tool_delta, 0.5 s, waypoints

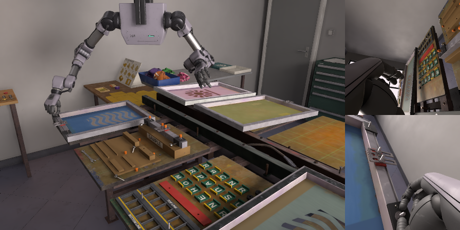R -751 632 1612, 0 100 0, -23 0 -97, 4, tips 15 33 108, 22 60 109, 5 43 73, -11 40 65, -27 37 59. L 184 386 1421, 48 74 -47, 45 26 86, 96, tips 15 12 123, 26 -105 124, 5 -106 125, -16 -106 122, -40 -102 103. Base. Camera 668, 0 36 93, 100 0 0

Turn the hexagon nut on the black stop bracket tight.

R500500500500500495496t501503499i500493500m500500501r500500500l500500500 B500500500
